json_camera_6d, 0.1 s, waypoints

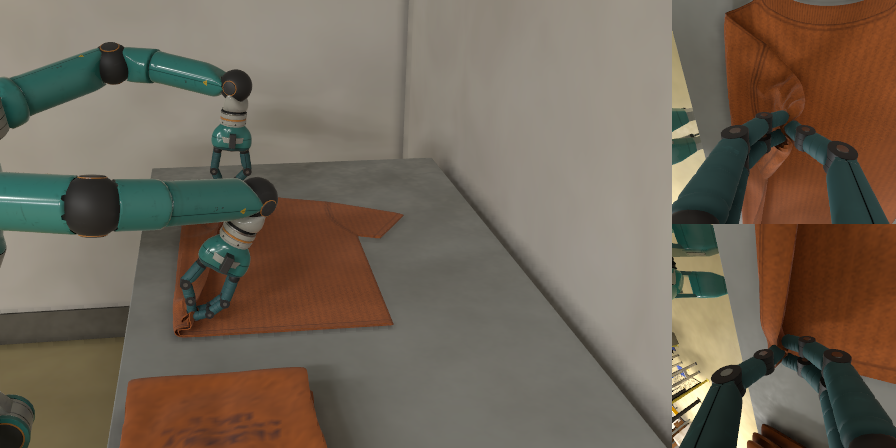R -248 151 1528, -48 83 27, 87 40 30, 0, tips 0 -8 145, 12 6 147, -12 4 146. L -250 -90 1985, -12 92 36, 98 6 18, 0, tips 0 9 145, 12 -3 147, -12 -4 146. Base. Camera 763, 1 -93 -38
{"right": {"position": [-0.248, 0.151, 1.528], "rotation": [-0.143, -0.382, 0.913, 0.865, 0.400, 0.303], "gripper": 0.000, "thumb": [0.000, -0.008, 0.145], "index": [0.012, 0.006, 0.147], "middle": [-0.012, 0.004, 0.146]}, "left": {"position": [-0.250, -0.090, 1.985], "rotation": [-0.148, -0.376, 0.915, 0.982, 0.057, 0.182], "gripper": 0.000, "thumb": [0.000, 0.009, 0.145], "index": [0.012, -0.003, 0.147], "middle": [-0.012, -0.004, 0.146]}, "base": [0.000, 0.000, 0.000]}

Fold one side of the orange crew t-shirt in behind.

{"right": {"position": [-0.238, 0.158, 1.533], "rotation": [-0.144, -0.381, 0.913, 0.871, 0.389, 0.299], "gripper": 0.000, "thumb": [0.000, 0.022, 0.125], "index": [0.012, -0.019, 0.132], "middle": [-0.012, -0.018, 0.133]}, "left": {"position": [-0.211, -0.055, 2.007], "rotation": [-0.148, -0.373, 0.916, 0.987, 0.001, 0.160], "gripper": 0.000, "thumb": [0.000, -0.021, 0.125], "index": [0.012, 0.023, 0.132], "middle": [-0.012, 0.019, 0.132]}, "base": [0.000, -0.001, 0.000]}
